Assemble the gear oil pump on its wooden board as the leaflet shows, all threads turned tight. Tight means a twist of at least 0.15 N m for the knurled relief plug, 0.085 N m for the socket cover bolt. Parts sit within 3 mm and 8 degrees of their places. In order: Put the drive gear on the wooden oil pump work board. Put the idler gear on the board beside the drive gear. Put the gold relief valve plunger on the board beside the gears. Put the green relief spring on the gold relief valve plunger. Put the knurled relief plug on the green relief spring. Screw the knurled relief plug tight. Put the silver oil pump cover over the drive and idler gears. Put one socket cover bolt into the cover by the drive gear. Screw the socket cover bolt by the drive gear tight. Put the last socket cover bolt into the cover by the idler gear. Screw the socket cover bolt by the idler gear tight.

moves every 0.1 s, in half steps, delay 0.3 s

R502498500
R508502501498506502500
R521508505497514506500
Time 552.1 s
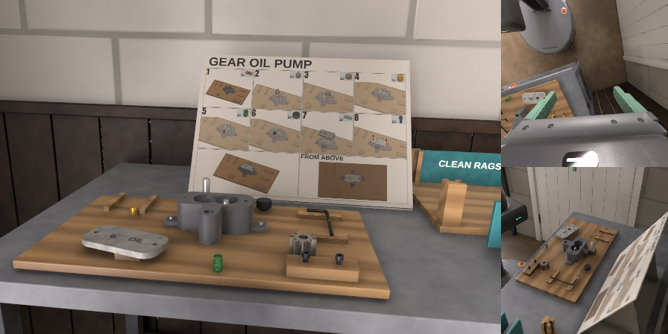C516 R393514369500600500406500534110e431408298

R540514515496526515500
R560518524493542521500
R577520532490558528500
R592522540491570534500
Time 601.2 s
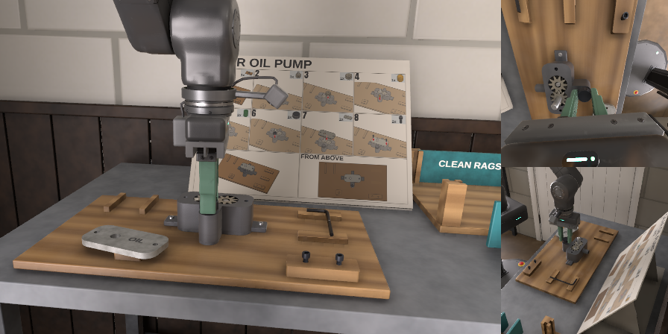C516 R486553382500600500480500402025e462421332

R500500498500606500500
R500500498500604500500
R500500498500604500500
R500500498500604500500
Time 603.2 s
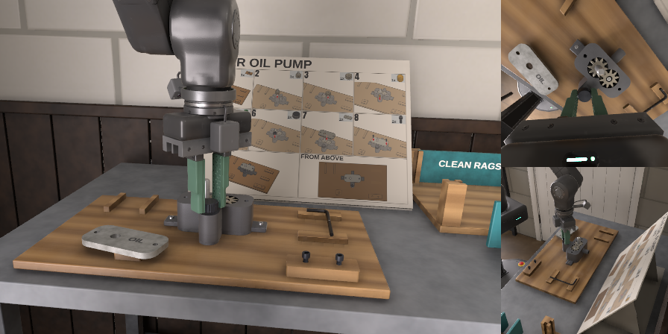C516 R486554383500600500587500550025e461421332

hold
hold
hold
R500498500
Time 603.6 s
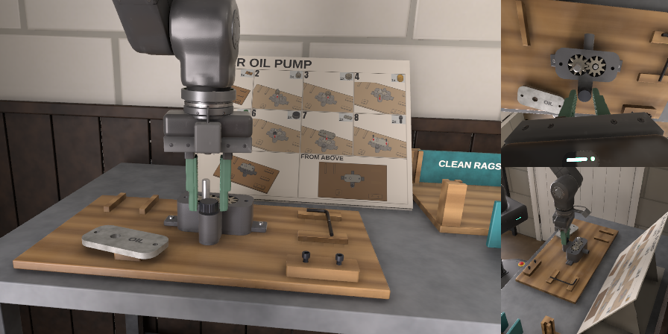C516 R486554382500600500600500505035e461421332

hold
hold
hold
hold
hold
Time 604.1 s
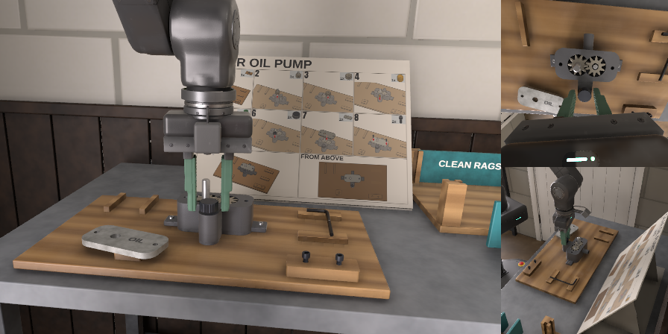C516 R486554382500600500600500505034e461421332

R500498498500454500500
R500498498500408500500
R500498498500392500500
R500498498500390500500
R500500498500390500500
R500500498500390500500
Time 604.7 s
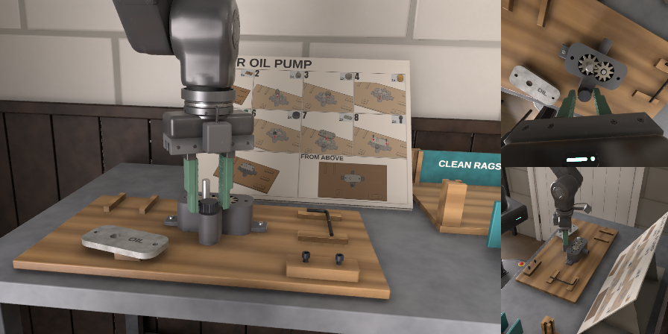C516 R486554382500600500583500556034e461421332

R499498496500390500500
R500498498500390500500
R500498498500390500500
R500500498500390500500
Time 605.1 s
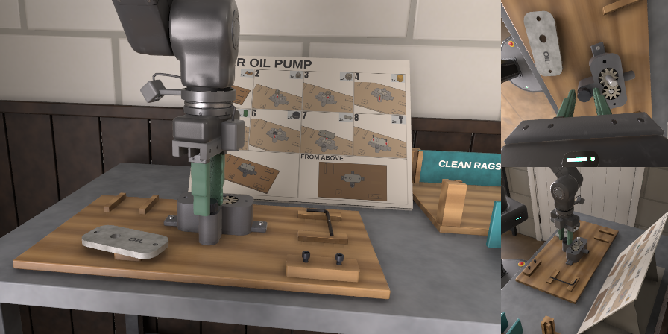C516 R486554382500600500513500599034e461421332

R500498498500390500500
R500498498500390500500
R500498498500390500500
R500500498500390500500
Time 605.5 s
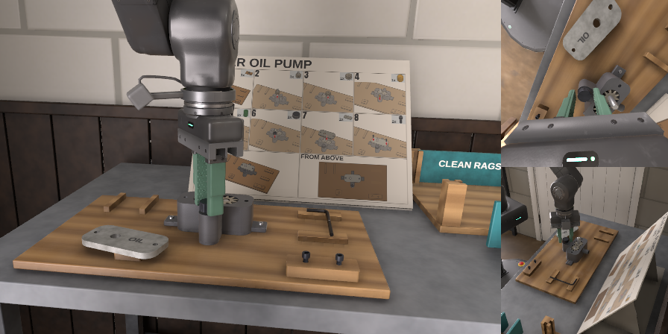C516 R486554382500600500435500576034e461421332

R500498498500390500500
R500498498500390500500
R500498498500390500500
R500500498500390500500
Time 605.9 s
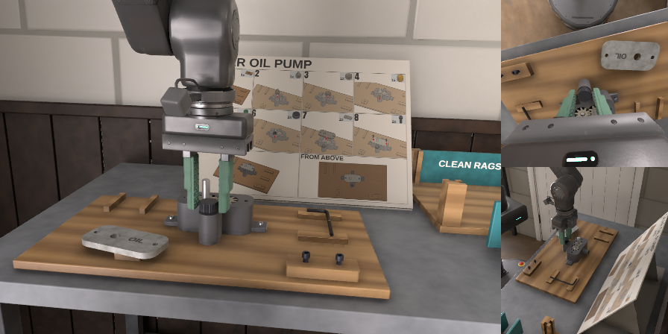C516 R486554382500600500400500503034e461421332

R500500498500390500500
R500498498500390500500
R500498498500390500500
R500498498502398500500
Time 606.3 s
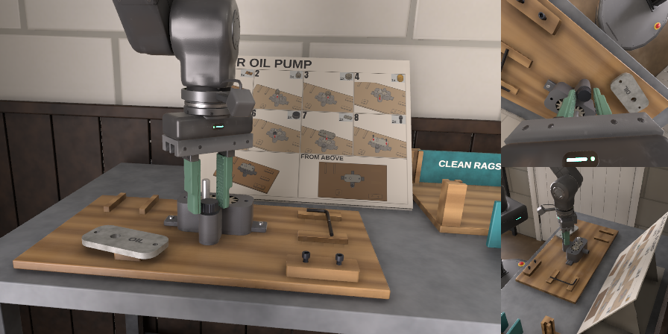C516 R486554382500600500431500428034e462421332

R500498498502436500500
R499498496500478500500
hold
R500500498500500500467
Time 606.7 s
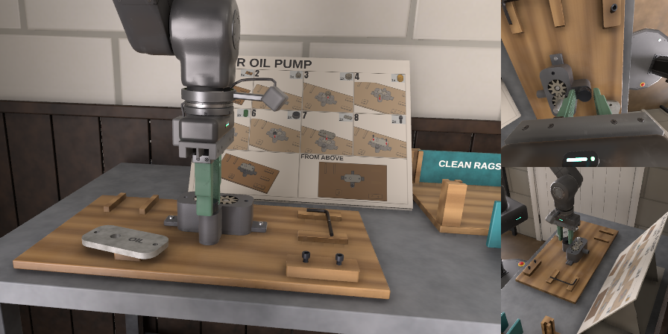C516 R486554382500600500493500400034e461421332

hold
hold
hold
R500498498
hold
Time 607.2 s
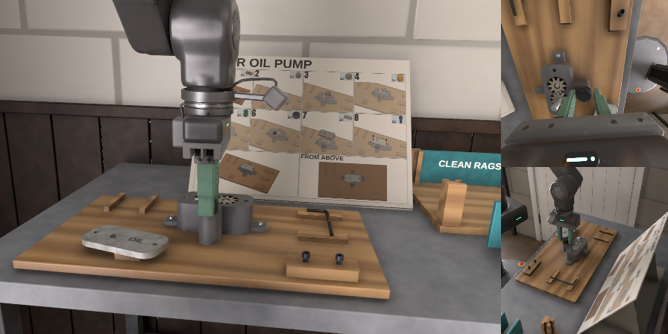C516 R486554382500600500494500400025e462421332

R500498498500508500500
R500498498500546500500
R500498498500588500500
R500498498500606500500
R500498498500610500500
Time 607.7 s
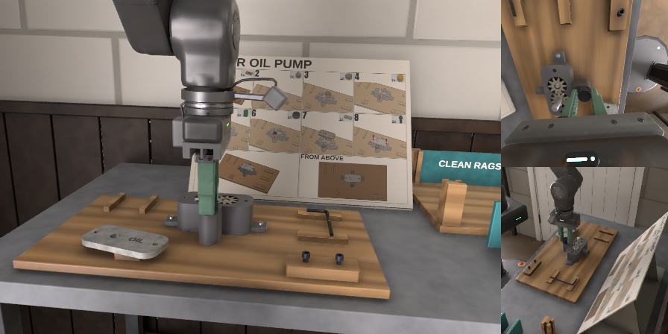C516 R486554382500600500487500401024e462421332

R500498498500610500500
R500498498500610500500
R500498498500610500500
R500498498500610500500
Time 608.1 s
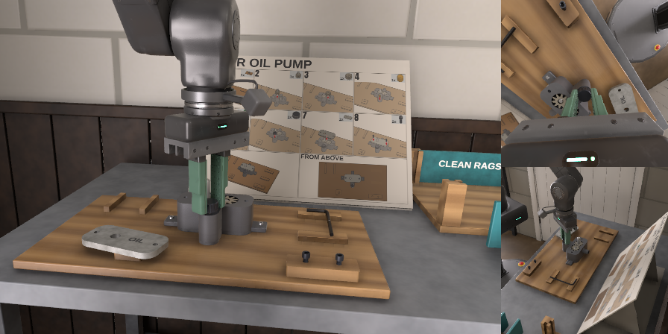C516 R486554382500600500420500440024e461421332

R500498498500610500500
R500498498500610500500
R500498498500610500500
R500498498500610500500
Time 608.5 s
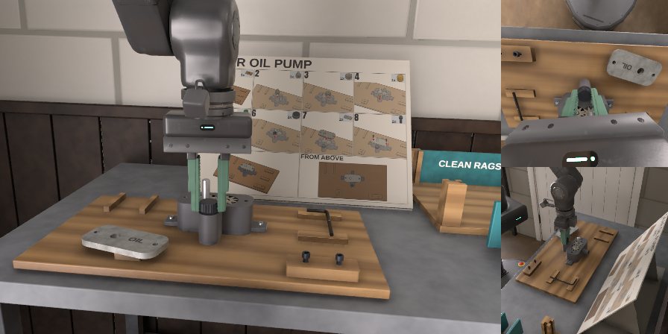C516 R486554382500600500402500519024e461421332

R500498498500610500500
R500496498500610500500
R500496498500612500500
R500496498500612500500
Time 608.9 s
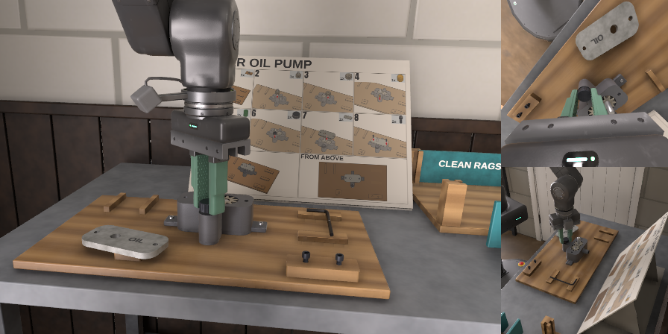C516 R486554382500600500448500585024e461421332

R500496498500610500500
R500496498500610500500
R500496498500610500500
R500496498500610500500
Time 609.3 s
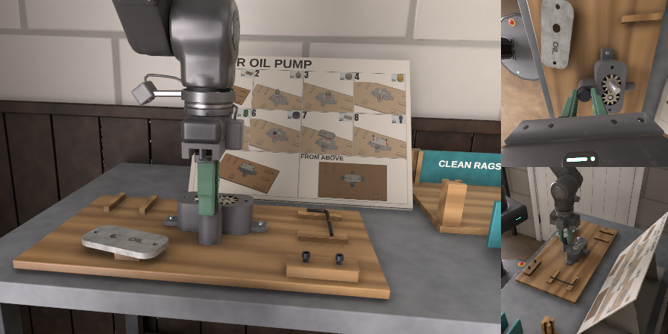C516 R486554382500600500529500596024e461421332

R500496498500610500500
R500496498500602500510
R500496498500564500509
hold
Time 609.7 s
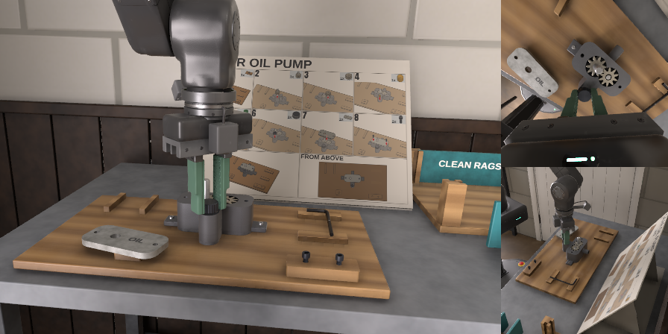C516 R486554382500600500591500542024e462421332

hold
R500498498500500500500
hold
hold
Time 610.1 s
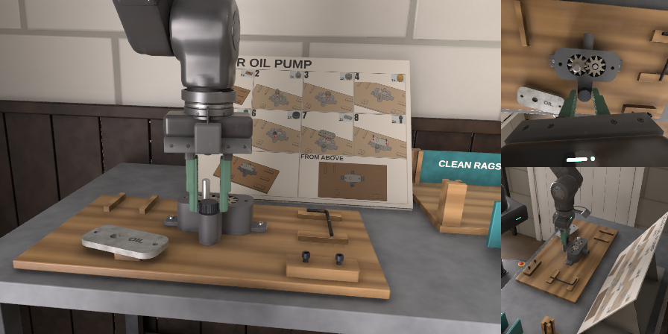C516 R486554382500600500600500505033e462421332

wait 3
R500498498502454500500
R500498498502408500500
R500498498500392500500
R500500498500390500500
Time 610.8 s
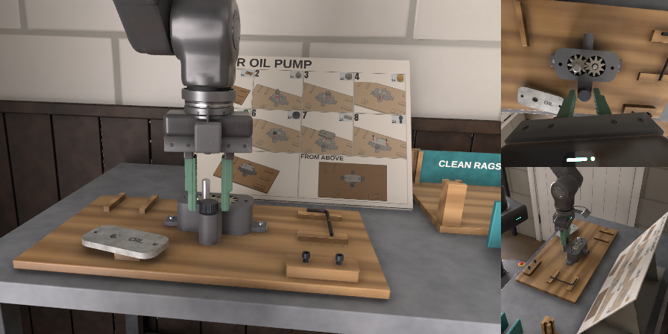C516 R486554382500600500600500509033e462421332

R500500498500390500500
R500498498500390500500
R500498498500390500500
R500498498500390500500
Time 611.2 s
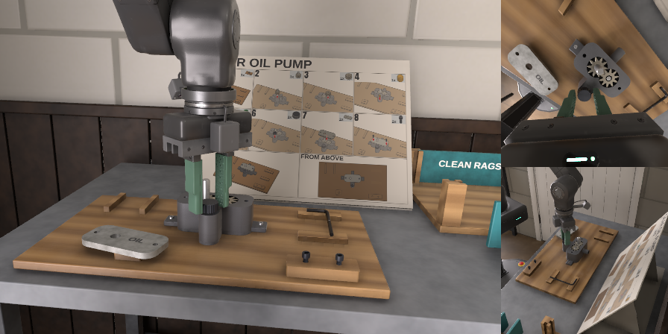C516 R486554382500600500561500579033e462421332

R500498498500390500500
R500498498500390500500
R500498498500390500500
R500500498502390500500
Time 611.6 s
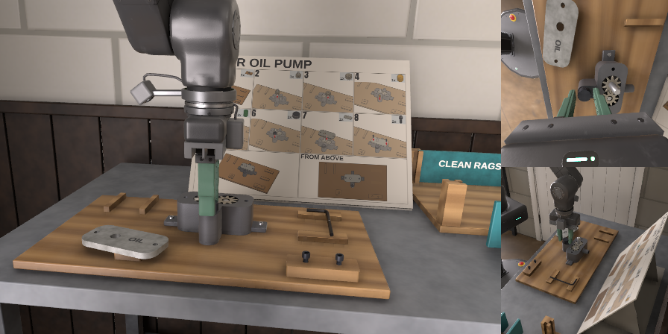C516 R486554382500600500482500598033e462421332

R500500498502390500500
R499498496500390500500
R500498498500390500500
R500498498500390500500
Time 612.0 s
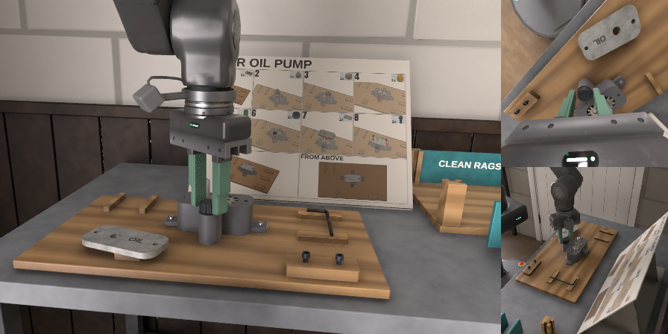C516 R486554382500600501415499553033e462421332

R500498498500390498500
R500498498500388498500
R500498498500390500500
R500500498500390500500
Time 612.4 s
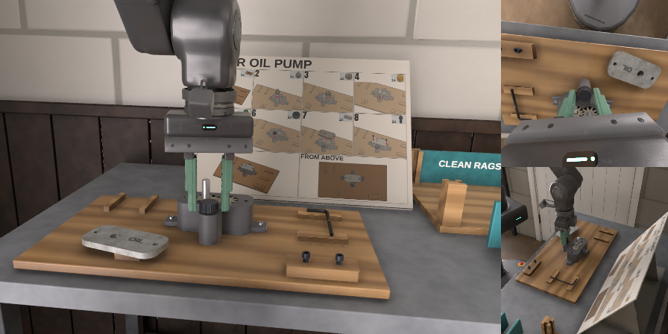C516 R486554382500600500404500472033e462421332

R500500498502390500500
R500498498502390500500
R500498498500390500500
R500498498500398500500
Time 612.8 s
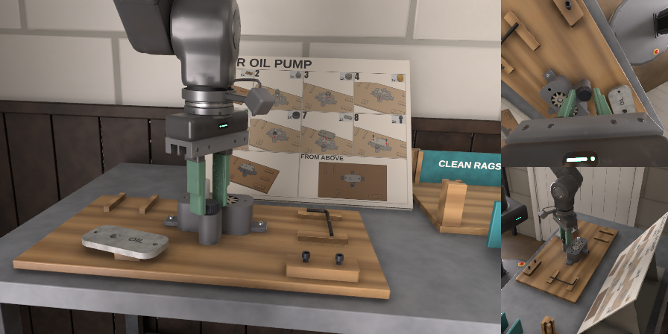C516 R486554382500600500457500410033e462421332

R500498498500436500500
hold
hold
R500500498500500500467
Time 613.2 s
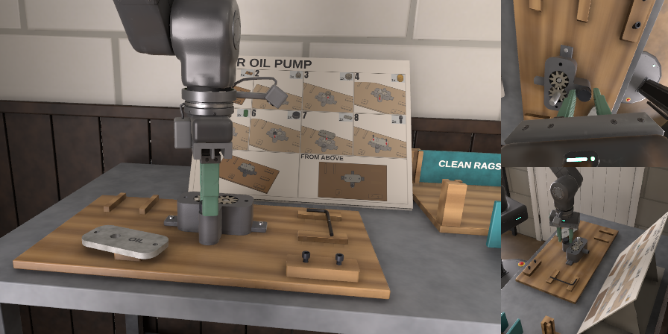C516 R486554382500600500531500405033e462421332

hold
hold
hold
R500498498502508500500
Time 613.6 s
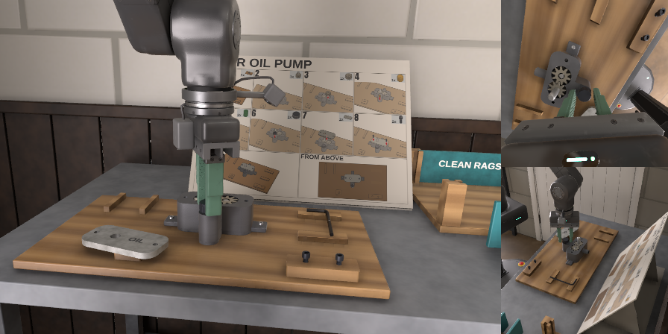C516 R486554382500600500535500406025e462421332

R500498498500546500500
R500498498500588500500
R500498498500606500500
R500498498500610500500
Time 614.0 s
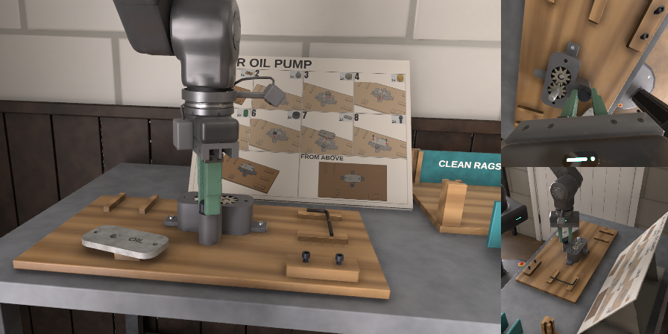C516 R486554382500600500521500402025e462421332

R500498498500610500500
R500498498500610500500
R500498498500610500500
R500498498500610500500
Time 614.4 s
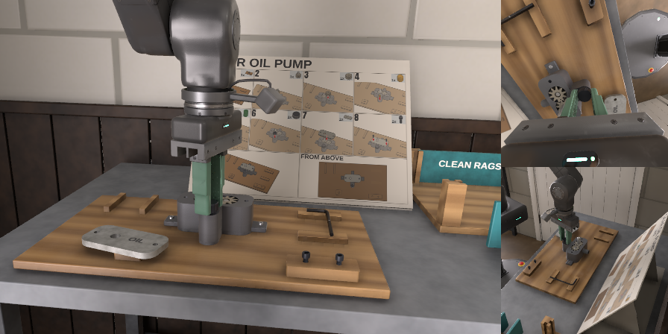C516 R486554382500600500443500418025e462421332

R500498498500610500500
R500498498500610500500
R500498498500610500500
R500498498500610500500
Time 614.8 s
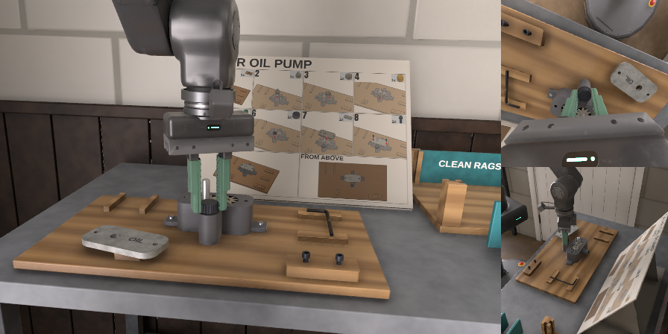C516 R486554382500600500401500487025e461421332

R500498498500610500500
R500496498500610500500
R500496498500612500500
R500496498500612500500
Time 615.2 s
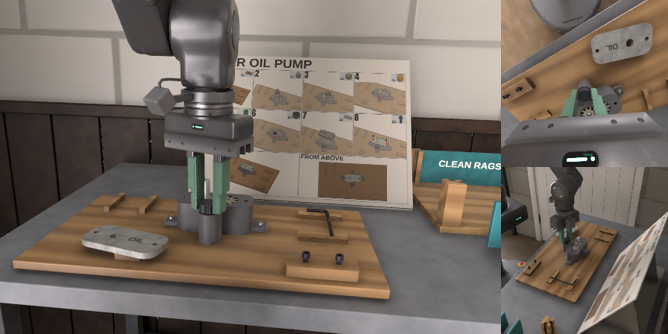C516 R486554382500600500424500565025e461421332

R500496498502610500500
R500496498502610500500
R500496498500610502500
R500496498500610502500
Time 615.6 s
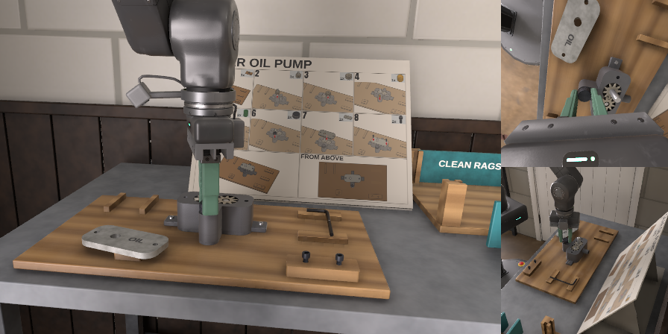C516 R486554382500600500498500600025e461421332

R500496498500610500500
R500496498500610500500
R500496498500610500500
R500496498500602500510
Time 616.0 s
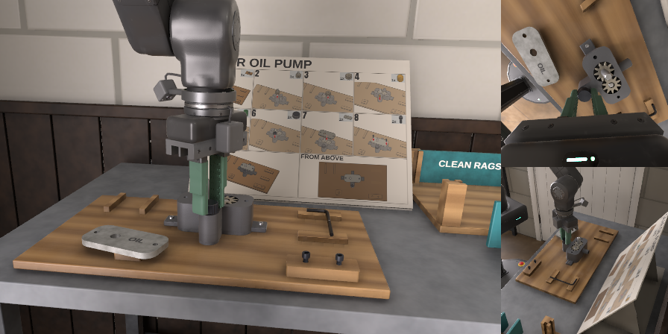C516 R486554382500600500573500568025e462421332

R500496498500564500508
hold
R500496498500504500500
hold
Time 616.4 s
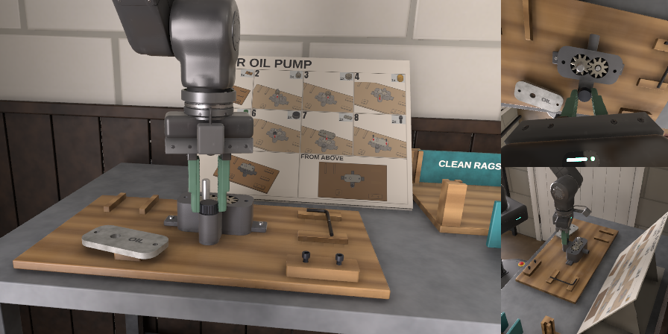C516 R486554382500600500600500506025e462421332

hold
hold
hold
R499498496500452500500
R499498496500406500500
